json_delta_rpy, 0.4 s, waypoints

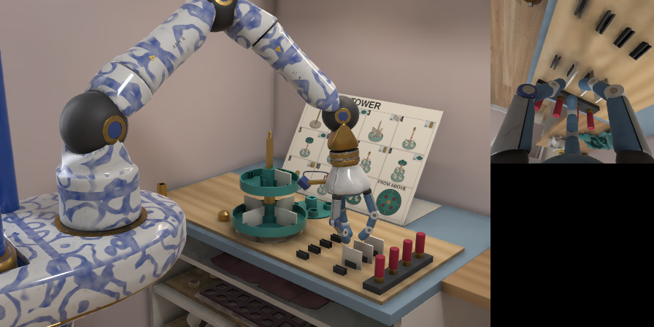R 543 -150 82, 2 -17 -99, 99 13 0, 24, tips 0 -20 146, 17 10 147, -17 10 146. Camera -367 -973 626, 58 76 -31, 79 -61 0

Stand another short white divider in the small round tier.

{"arm": {"position": {"x": -0.6, "y": 0.5, "z": -34.0}, "rotation": {"roll": -0.2, "pitch": 0.0, "yaw": 0.6}, "thumb": {"thumb_x": 0.0, "thumb_y": -0.1, "thumb_z": 0.0}, "index": {"index_x": 0.1, "index_y": 0.1, "index_z": 0.0}, "middle": {"middle_x": -0.1, "middle_y": 0.0, "middle_z": 0.0}}}
